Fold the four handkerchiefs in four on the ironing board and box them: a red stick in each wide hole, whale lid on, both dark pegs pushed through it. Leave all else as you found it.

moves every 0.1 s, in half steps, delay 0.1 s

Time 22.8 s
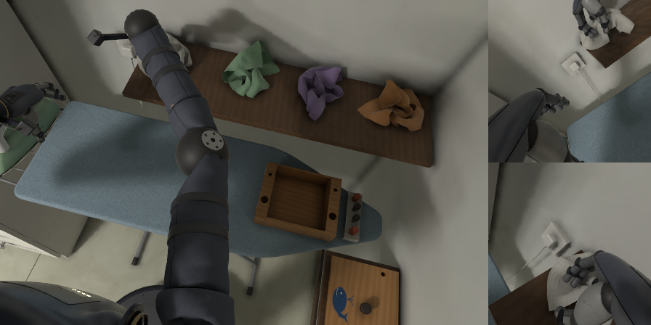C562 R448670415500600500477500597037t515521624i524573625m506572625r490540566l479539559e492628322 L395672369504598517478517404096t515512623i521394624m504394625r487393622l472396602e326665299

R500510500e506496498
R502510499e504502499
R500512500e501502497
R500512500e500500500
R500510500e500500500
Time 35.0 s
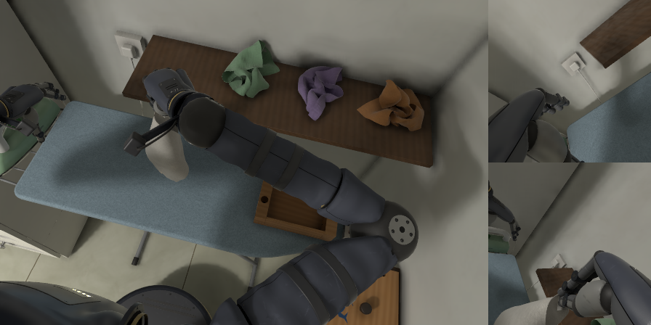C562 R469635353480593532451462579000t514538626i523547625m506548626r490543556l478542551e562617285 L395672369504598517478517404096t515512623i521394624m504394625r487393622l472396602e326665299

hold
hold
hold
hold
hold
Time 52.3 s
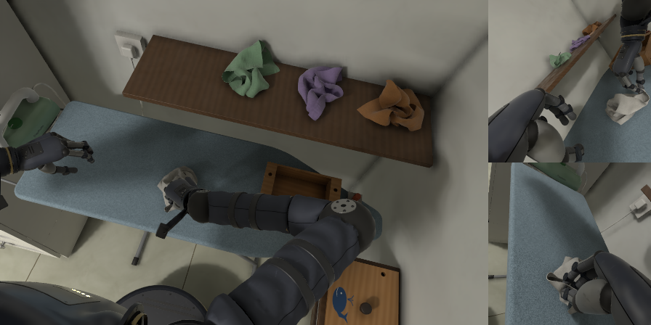C562 R473719332499600502437498578000t517548623i525557624m506548624r490543556l478542551e557632290 L413687345536591523424543451036t515479624i524428625m506427625r490460566l478461559e309649281

R543470501503510503500e532474465
R546474502503510503500e532478460
R546478502503510503500e530482459
R544482503503508503500
R537488501503506501500
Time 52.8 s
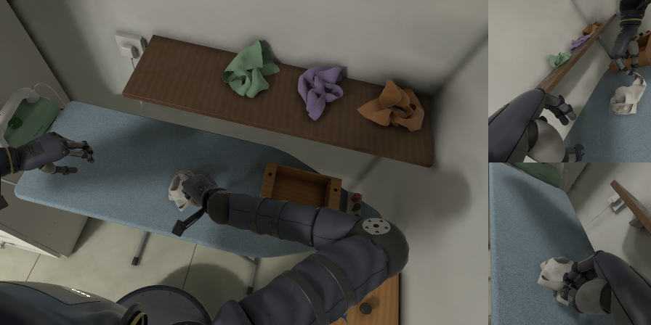C562 R485712333496600505444493583000t517548623i525557624m506547624r490543556l478542551e565626279 L413687345536591523424543451036t515479624i524428625m506427625r490460566l478461559e309649281

R529494502503504501500
R520496503503504501500
R511498502
hold
hold
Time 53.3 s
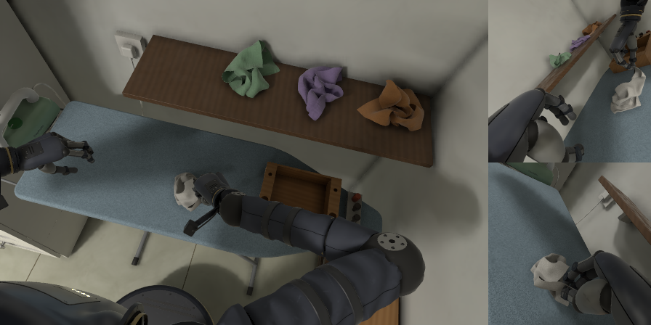C562 R490711333495600507447492584000t517548623i525557624m506547624r490543556l478542551e567626275 L413687345536591523424542451036t515479624i524428625m506427625r490460566l478461559e309649281

hold
hold
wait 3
R493484503
R486466507503500501500
R481450511
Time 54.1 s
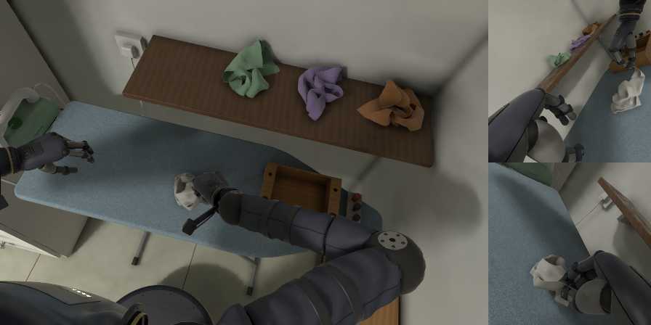C562 R489707334495600508447491584000t517548623i525557624m506547624r490543556l478542551e567624276 L413687345536591523424542451036t515479624i524428625m506427625r490460566l478461559e309649281

R478440515503500503500
R475430518505500502500e495462515
R474426516505500502500e496458517
R474424516504500505500e493458511
R476424515506500504500e493458509
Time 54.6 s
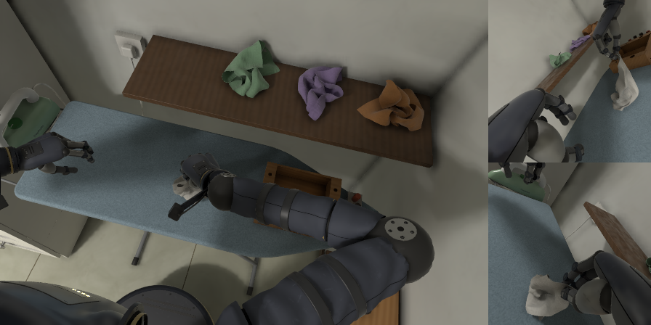C562 R482688339492599512447486584000t517548623i525557624m506547624r490543556l478542551e566614279 L413687346536591523424542451036t515479624i524428625m506427625r490460566l478461559e309649281

R478422515506500504500e492456507
R480422514506500504500e494460502
R481420513508500504500
R484422514508500505500
R487420518508500505500
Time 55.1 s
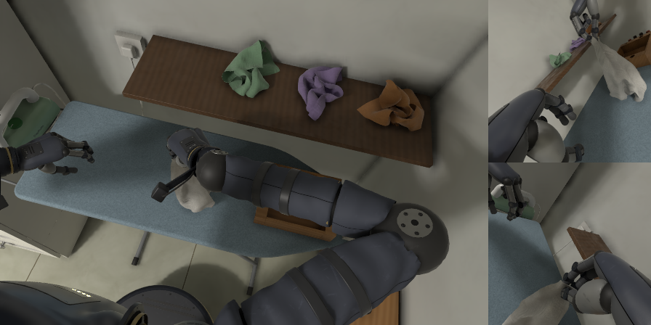C562 R476667343489598518448478582000t517548623i525557624m506547624r490543556l478542551e564603279 L413687345536591523424542451036t515479624i524428625m506427625r490460566l478461559e309650281

R489420517508500505500
R492420518509500507500e496460489
R492422520509500507500
R495422521508500505500
R496424518508500505500
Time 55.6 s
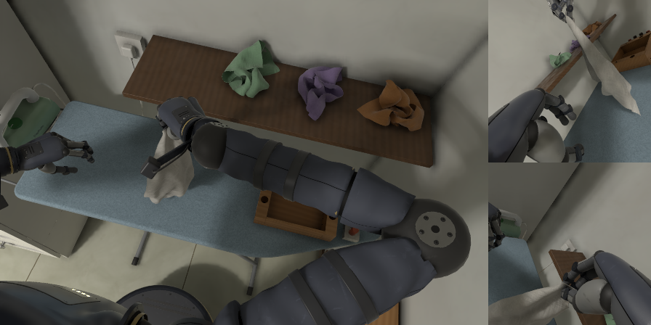C562 R474645349483595526449469580000t517548623i525557624m506547624r490543556l478542551e563593277 L413687345536591523424542451036t515479624i524428625m506427625r490460566l478461559e309650281

R498430518508500505500
R499442515506500504500
R502456510505500502500e493480494
R501468508e497482493
R501484504503500501500e499492496
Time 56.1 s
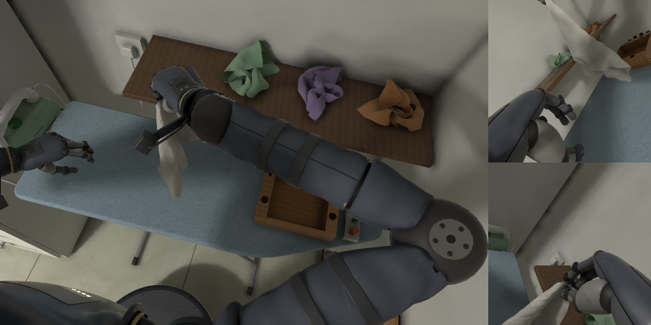C562 R473630352481593531450463579000t517548623i525557624m506547624r490543556l478542551e562587274 L413687345536591523424542451036t515479624i524428625m506427625r490460566l478461559e309650281

hold
hold
hold
hold
hold
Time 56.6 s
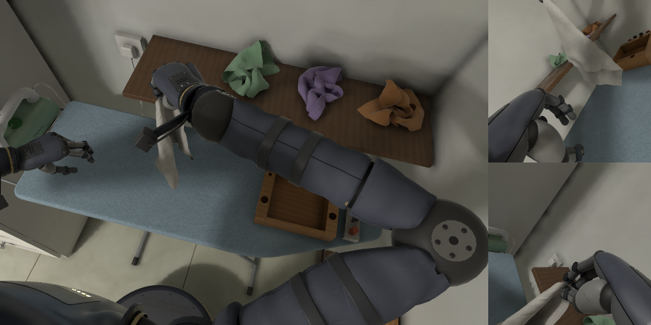C562 R474630353480593532450463578000t517548623i525557624m506547624r490543556l478542551e562587274 L413687345536591523424542451036t515479624i524428625m506427625r490460566l478461559e309649281

hold
hold
hold
hold
hold
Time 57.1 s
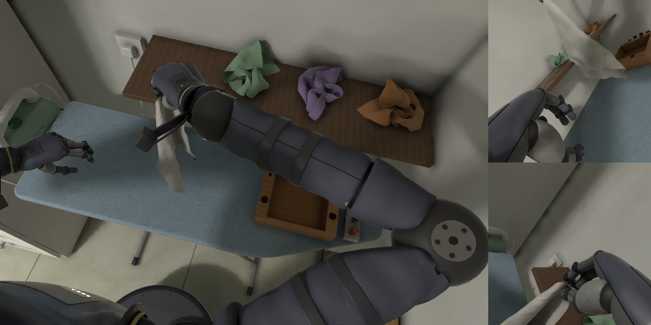C562 R474630353480593532450463578000t517548623i525557624m506547624r490543556l478542551e562587274 L413687345536591523424542451036t515479624i524428625m506427625r490460566l478461559e309649281

hold
hold
hold
hold
hold
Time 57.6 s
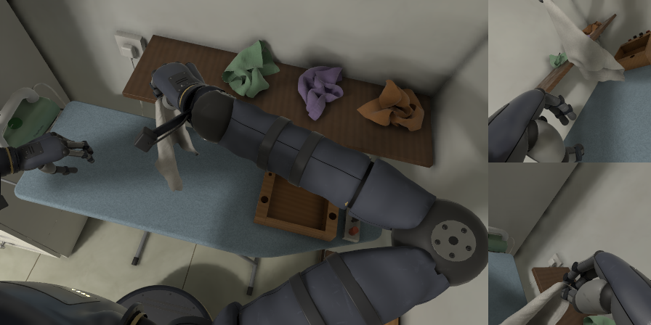C562 R474630353480593532450463578000t517548623i525557624m506547624r490543556l478542551e562587274 L413687345536591523424542451036t515479624i524428625m506427625r490460566l478461559e309649281

hold
hold
hold
hold
hold
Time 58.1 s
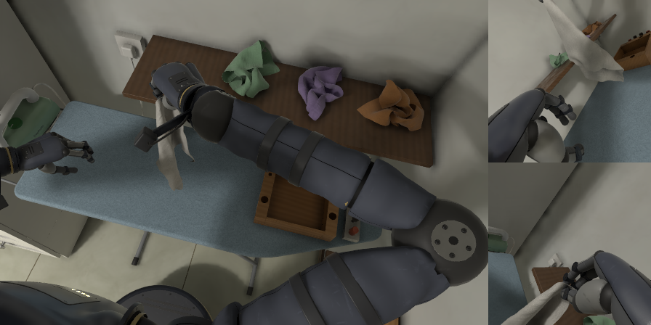C562 R474630353480593532450463578000t517548623i525557624m506547624r490543556l478542551e562587274 L413687345536591523424542451036t515479624i524428625m506427625r490460566l478461559e309649281

hold
hold
hold
hold
hold
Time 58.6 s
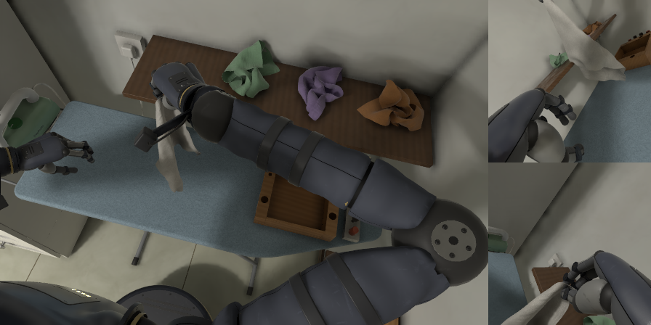C562 R474630353480593532450463578000t517548623i525557624m506547624r490543556l478542551e562587274 L413687345536591523424542451036t515479624i524428625m506427625r490460566l478461559e309649281

hold
hold
hold
hold
hold
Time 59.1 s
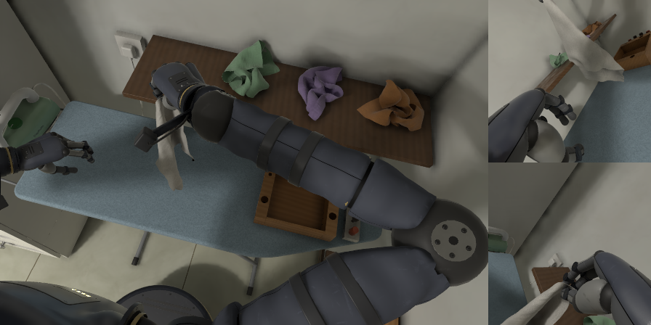C562 R474630353480593532450463578000t517548623i525557624m506547624r490543556l478542551e562587274 L413687345536591523424542451036t515479624i524428625m506427625r490460566l478461559e309649281

hold
hold
hold
hold
hold
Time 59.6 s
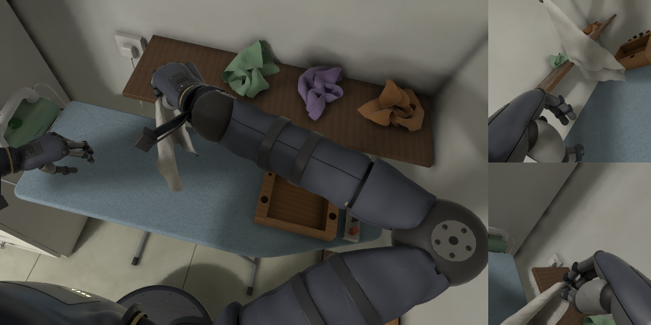C562 R474630353480593532450463578000t517548623i525557624m506547624r490543556l478542551e562587274 L413687345536591523424542451036t515479624i524428625m506427625r490460566l478461559e309649281

hold
hold
hold
hold
hold
hold
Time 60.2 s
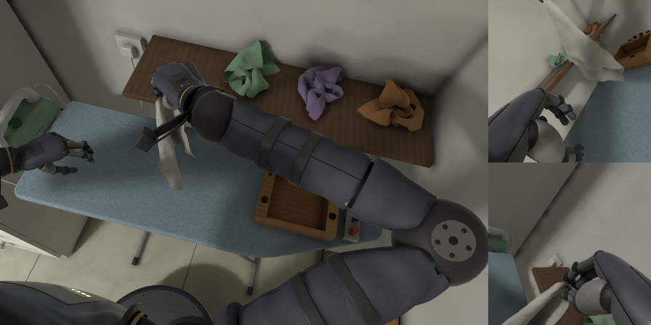C562 R474630353480593532450463578000t517548623i525557624m506547624r490543556l478542551e562587274 L413687345536591523424542451036t515479624i524428625m506427625r490460566l478461559e309649281

hold
hold
hold
hold
R499504498500494500500 L506500504496500500500t500503500i500497500m500498500
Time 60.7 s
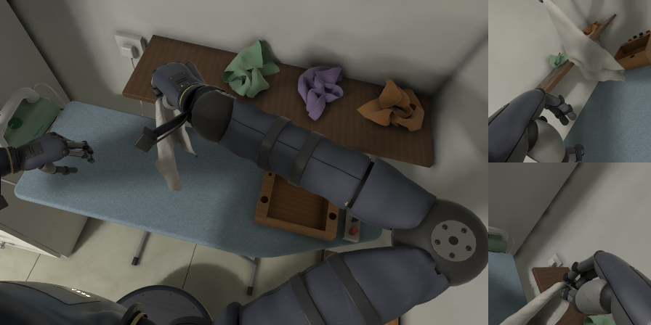C562 R474630353480593532450463578000t517548623i525557624m506547624r490543556l478542551e562587274 L413687345536591523424542451036t515479624i524428625m506427625r490460566l478461559e309649281

R501508497500488500500 L511500511491502499500
R506512498500484500500 L516498520489502498500m500498500
R507514497498480501500 L519500523487502499500
R505514496498476501500 L524500525484502497500
R505514496501474502500 L525498527482502496500
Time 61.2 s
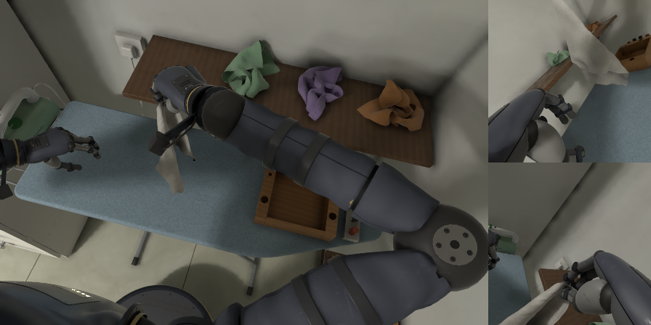C562 R474633352476593528440463571000t518549623i525557624m506546624r490543556l478542551e564589273 L417688349537592513423538449042t515482624i524425625m506425625r490460566l478461559e314655288

R504516494501472502500 L525498527482502496500
R505518496500472500500 L524500525482502498500
R505518496500472500500 L524500525482502498500
R504518494500472500500 L523500528482502496500
R504516494502472499500 L525500527482502496500
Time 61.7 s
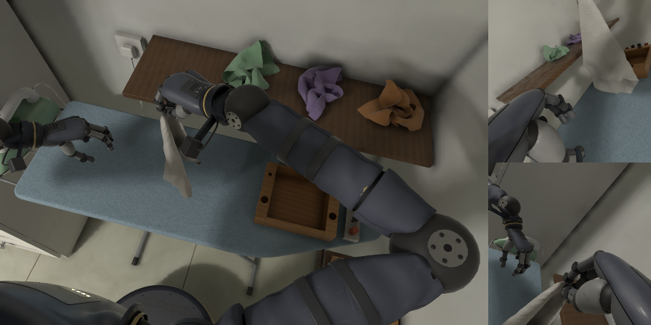C562 R475637350469593521424463554000t518550623i525557624m505545623r490543556l478542551e567601274 L424687356540592496423531444042t515482624i524425625m506425625r490460566l478461559e323662299

R504516494502472499500 L525500527483502496500
R504518494500474500500 L524500525484502497500
R504516494501474502500 L524500525482502498500
R504516494501472502500e495524515 L525500527482502496500
R505518496500472500500 L525500527482502496500
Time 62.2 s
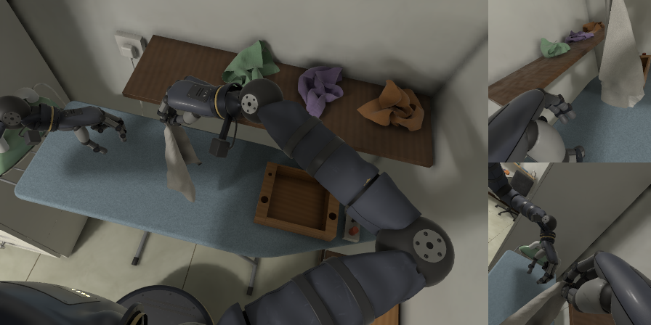C562 R476642348464593513413462533000t518550623i525557624m505545623r490543556l478542551e566610277 L431687362542588479423523441042t515482624i524425625m506425625r490460566l478461559e334666308

R503518497500472500500 L525500527482502498500
R502516495500474500500 L524500525484500497500
R502514495500476500500 L521502522486500497500
R505512496499480498500 L516502520487502499500
R503510497499484498500 L512500515491502499500
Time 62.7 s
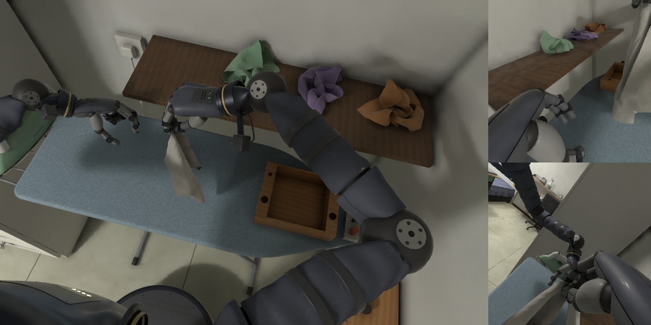C562 R477646347462593504408462511000t518550623i525557624m505545623r490543556l478542551e564615282 L437688369544583465422516439042t515482624i524425625m506425625r490460566l478461559e343667316

R501506497500490500500 L510500509493500498500
R499502498500494500500 L506500504
R499500498
hold
hold
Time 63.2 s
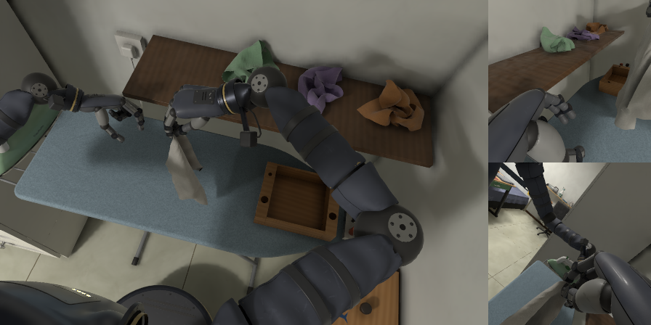C562 R477647346463593502407463504000t518550623i525558624m505545623r490543556l478542551e563616284 L439688371545581461422514439042t515482624i524425625m506425625r490460566l478461559e346667317

hold
hold
hold
hold
hold
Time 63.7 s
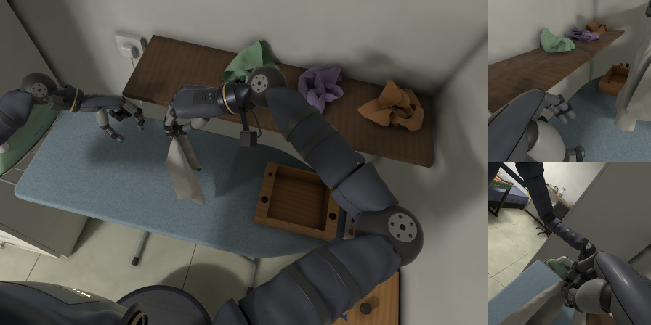C562 R477647346463593502407463504000t518550623i525558624m505545623r490543556l478542551e563616284 L439688371545581462422514439042t515482624i524425625m506425625r490460566l478461559e346667317

hold
hold
hold
hold
hold
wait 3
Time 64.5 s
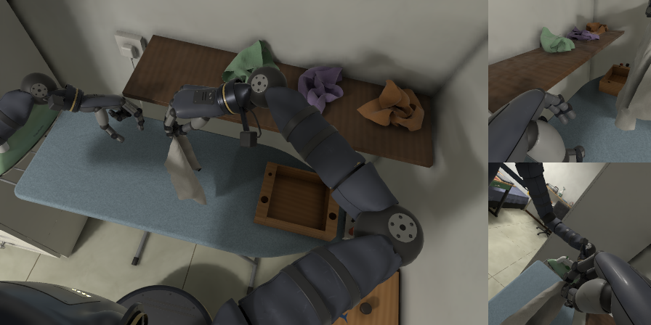C562 R477647346463593502407463504000t518550623i525558624m505545623r490543556l478542551e563616284 L439688371545581462422514439042t515482624i524425625m506425625r490460566l478461559e346667317

Lt500499500i500501500m500501500
L508498493496504500500t500495500i500505500m500505500
L520498484491506499500
L530498476489508500500t500495500i500505500m500505500
L533498473487510499500t500496500i500505500m500504500
L536498471485510499500t500497500
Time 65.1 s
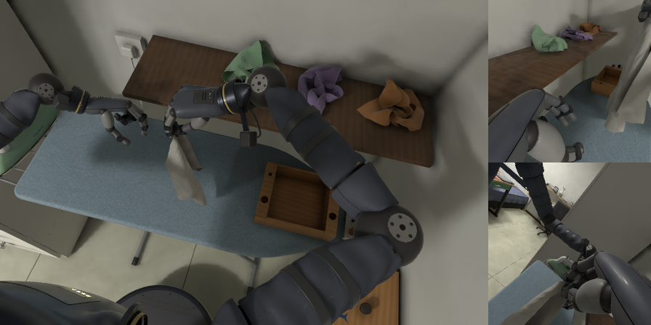C562 R477647346463593502407463504000t518550623i525558624m505545623r490543556l478542551e563616284 L444687366543577452419510443030t515476624i524431625m506431625r490460566l478461559e350668319

L536498471485510499500t500496499i500503499m500502499
L538496469485512499500t501484496i499508498m500508497r500500498l501500498
L536496470485512499500t500497500i500502500m500502500r500500499l501500500
L536498470485510499500t501490498i499506499m500505499r500499498l501500498
L536498471487510499500t500508502i501496501m500496502r500500501l500500501
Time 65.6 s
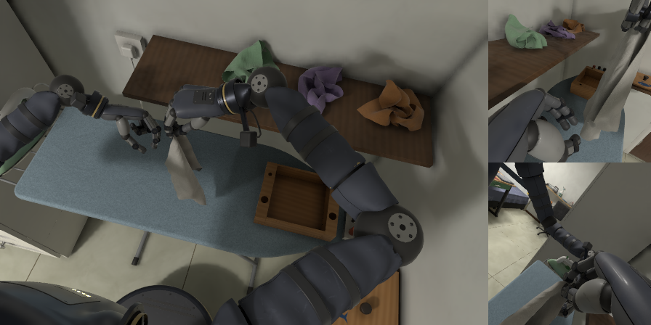C562 R477647346463593502407463504000t518550623i525558624m505545623r490543556l478542551e563616284 L454686357537569438413502451015t515467623i523437625m506437624r490460565l479461559e358670322

L528498479489508498500
L520498484491506499500i501495501
L509498490
hold
hold
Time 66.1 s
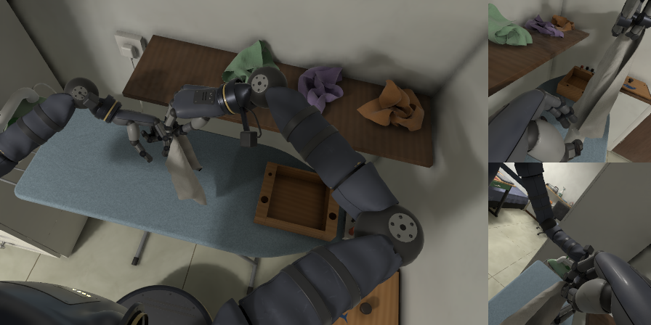C562 R478647346463593502407463504000t518550623i525558624m505545623r490543556l478542551e563616284 L459685353535564432411500455025t515473624i524434625m506433625r490460566l479461559e362670323

hold
L503502497
L505504492
L508506486
L510506481
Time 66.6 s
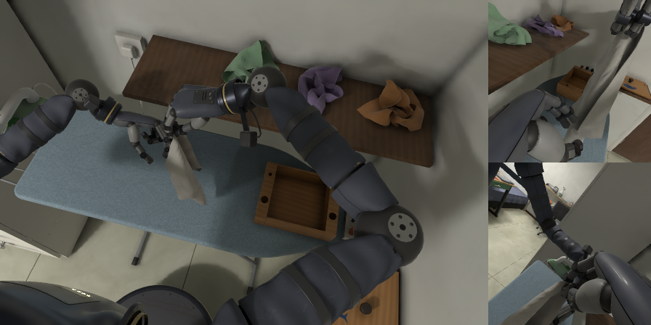C562 R477647346463593502407463504000t518550623i525558624m505545623r490543556l478542551e563616284 L460686351535564432411500454025t515473624i524434625m506433625r490460566l479461559e362671323

L510506481
L510508481
L511508483
L511506483
L508504486
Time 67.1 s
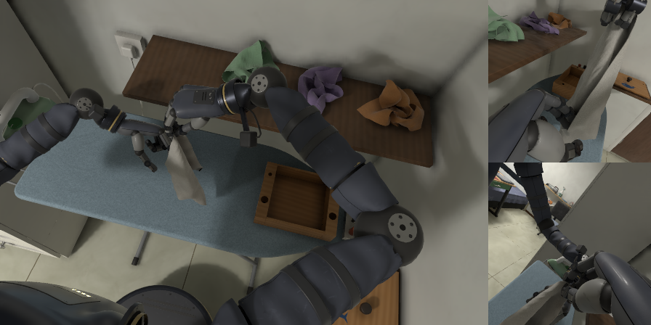C562 R477647346463593502407463504000t518550623i525558624m505545623r490543556l478542551e563616284 L463688346535564432411500455025t515473624i524434625m506433625r490460566l479461559e363673321

L505504490
L502502495
hold
hold
hold
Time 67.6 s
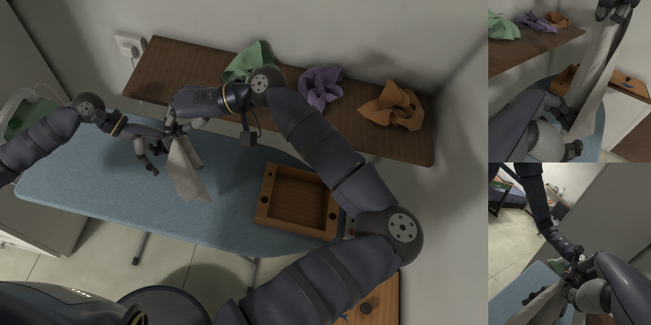C562 R477647346463593502407463504000t518550623i525558624m505545623r490543556l478542551e563616284 L463689345535564432411500455025t515473624i524434625m506433625r490460566l479461559e363674320

hold
hold
hold
hold
hold
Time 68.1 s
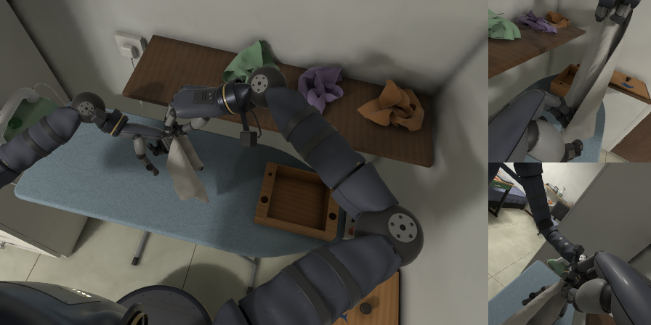C562 R477647346463593502407463504000t518550623i525558624m505545623r490543556l478542551e563616284 L463689345535564432411500455025t515473624i524434625m506433625r490460566l479461559e363674320

hold
hold
hold
hold
hold
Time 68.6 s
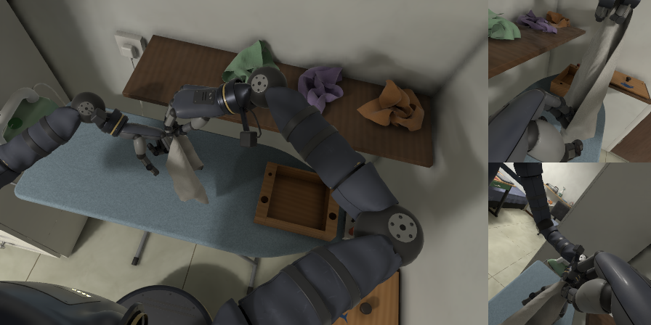C562 R477647346463593502407463504000t518550623i525558624m505545623r490543556l478542551e563616284 L463689345535564432411500455025t515473624i524434625m506433625r490460566l479461559e363674320

hold
hold
hold
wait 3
L502502495500498500500t500499500i500501500m500502500
L503504490t500495500i500505500m500505500
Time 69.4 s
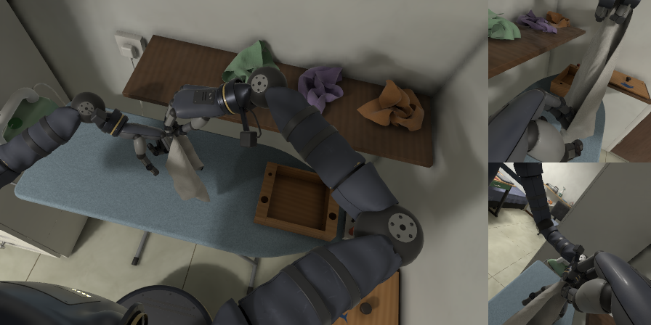C562 R477647346463593502407463504000t518550623i525558624m505545623r490543556l478542551e563616284 L463689345535564432411500454025t515473624i524434625m506433625r490460566l479461559e362674320

L501506487m500505500
L502504489i500505500m500505500
L502502493t500496500i500505500m500505500
L501500497i500505500m500505500
Lt500497500i500505500m500505500
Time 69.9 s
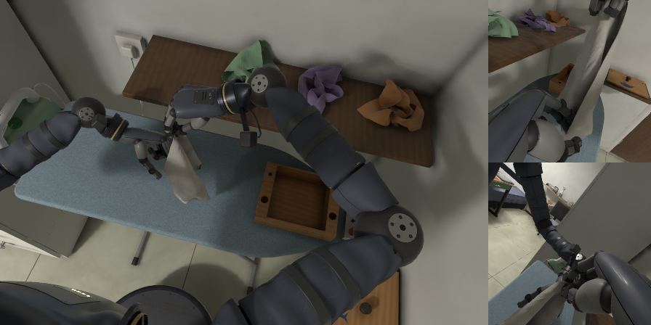C562 R477647346463593502407463504000t518550623i525558624m505545623r490543556l478542551e563616284 L464690343535564432411500454012t515467624i524441625m506441626r490460566l479461559e362675319

Lt500496500i500505500m500505500
Li500505500m500505500
Lt499496500i500506500m500506500
Lt499496500i500506499m500506499
Lt500496500i499506498m500506499
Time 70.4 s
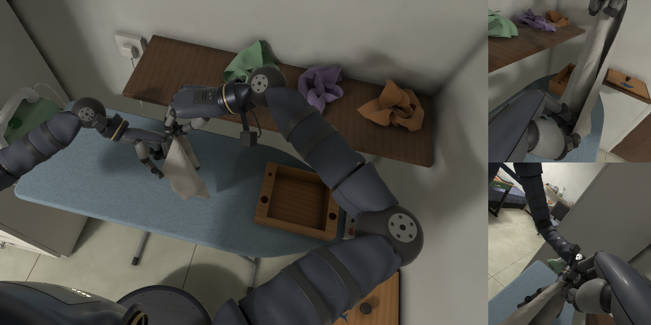C562 R477647346463593502407463504000t518550623i525558624m505545623r490543556l478542551e563616284 L464690343535564432411500454000t515462624i524448626m506449626r490460566l479461559e362675319

Lt500495500i499504499
Lt500493499
Lt502482493i497508497m499509495r500500499l500500499
Lt504466483i494516492m498517489r500500497l500500497
Lt506455472i492522488m497523484l501500497
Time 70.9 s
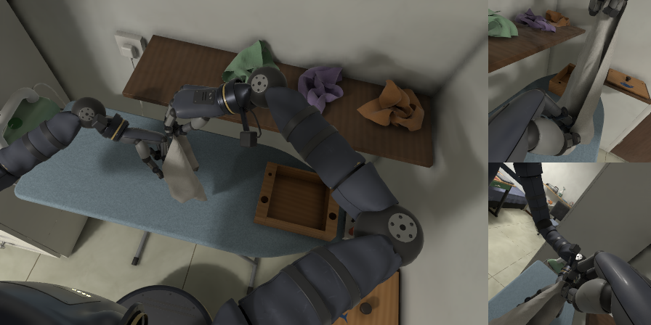C562 R477647346463593502407463504000t518550623i525558624m505545623r490543556l478542551e563616284 L464690343535564432411500454000t515461625i524451625m506451626r490460565l479461559e362675319

Lt506456473m497522485r500500497
R500502500498506501500 L495498504503498501500i491521489r500500497l501499498
R500504500498512501500 L486496507505496502500m497518488l501499498
R500504500497516499500 L479494512507492502500r500500497l500500498
R501504502497520499500e509486484 L473494514510490503500r500500497l500500498
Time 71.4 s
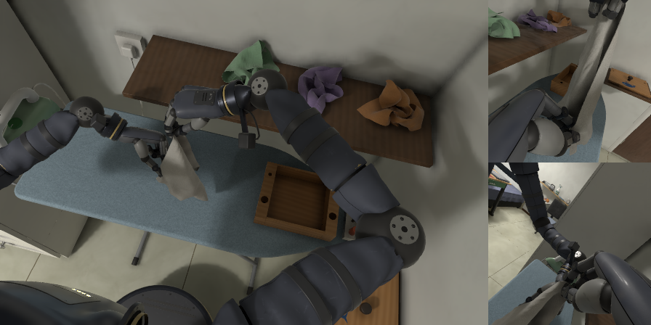C562 R478648347463593503408463510000t518550623i525558624m505545623r490543556l478542551e564615282 L462689344536566435412500452000t516460624i525451625m506455624r490460561l479460555e359674319

R499508503496524500500 L470492516512490504500t506456473i492522488l500500498
R499508503495526498500 L468490516512490504500r500499498l500499498
R501510502495528498500 L468488516512488504500
R501508502497528499500 L468486518515488505500r499499498l500499499
R500508500497526499500m498487491 L468486518515488505500l500499499
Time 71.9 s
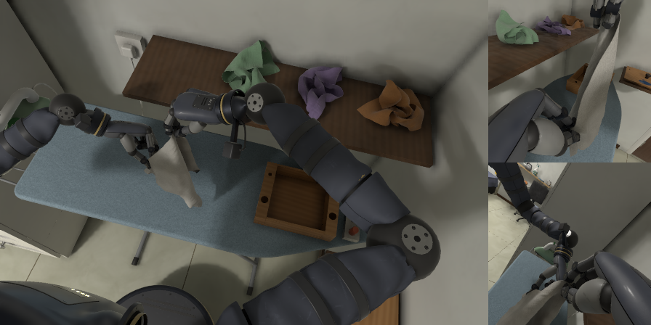C562 R478650348465594507413465534000t519552622i525559625m505542621r490543556l478542551e567612277 L454687349540575447418503443000t516460624i524451625m506455624r491459558l479460552e350670317

R500510500495526498500i495480491 L470486516514488503500r499499499
R499510503495528498500 L471486515512488504500r500498499l500499499
R500510504495528498500e499460492 L473486514513488506500
R501510502495528498500e494454496 L475484514515488505500
R501510502495528498500t502533478e493458498 L474484512515488505500i492523488
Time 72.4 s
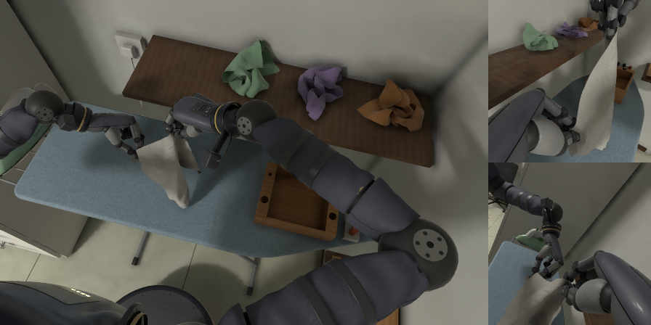C562 R478653348470595512423469556000t519552622i525560625m505542621r490543556l478542551e567603275 L446684354542582462425507434000t516460624i524451625m506456624r490458556l478458551e342668315

R499510503496526500500 L476484511512488504500
R499512503496526500500 L478484510512488504500
R499512503496528500500e493472503 L480482510513488506500
R499512503494528502500e499502503 L480482510514488508500
R499512503494528502500e504522505 L482480509512488508500
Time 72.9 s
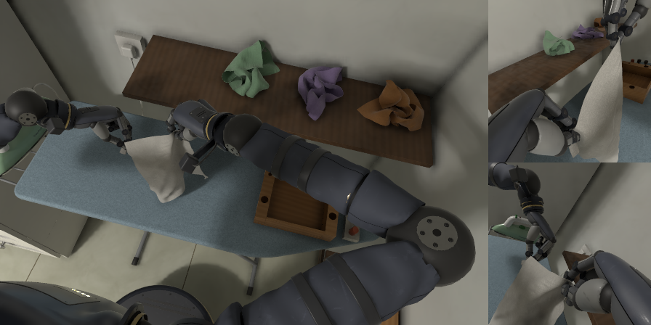C562 R478656349474595515440472575000t520553622i525561625m505540620r490543556l478542551e565597275 L440679358541588477433513427000t516460625i524451625m506456623r490457556l478458551e337664313

R501512504496528501500m499491493 L482480509512488508500
R501512504496528501500 L483478506512488508500
R501512504496528501500 L482478504510488509500
R499512503496528501500m499495496 L483476506511488511500
R497514503494528502500m499495497 L483476506512488510500
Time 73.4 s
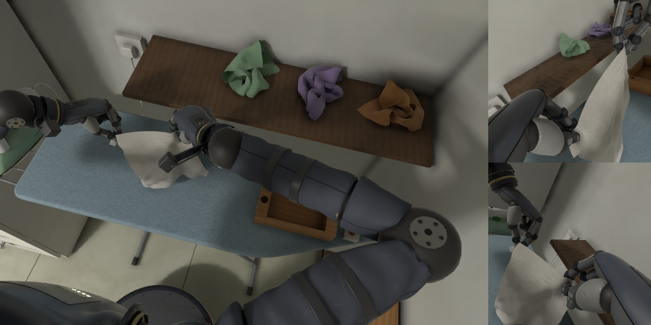C562 R478660350476596517462475589000t520555621i525562625m505536617r490543556l478542551e565604278 L435673360535593491440515421000t516460625i524451625m506457623r490457556l478458551e335661314

R500514504494526502500 L486474503512488508500
R500514504496526501500 L486474503512488508500
R499512503496524501500e487506522 L488476502509488507500
R498510501496520501500 L492480501508490505500
R501508502497516499500 L494484500507492506500
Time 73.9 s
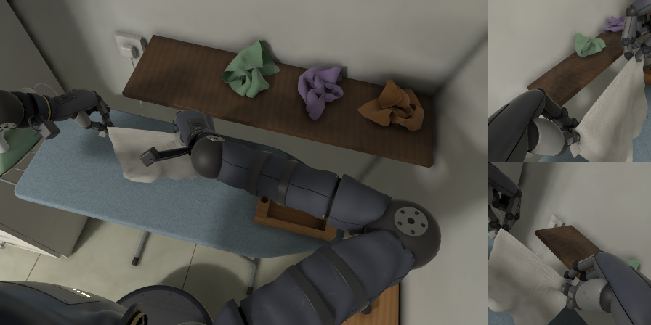C562 R478664351479596518484478596000t520555621i525563626m505536618r490543556l478542551e563607283 L431667362528596505448519417000t516460625i524451625m506457623r490457556l478458551e334659316

R500506500497512499500 L496490500504494505500
L498494501
R500502500500502500500i495476490
hold
hold
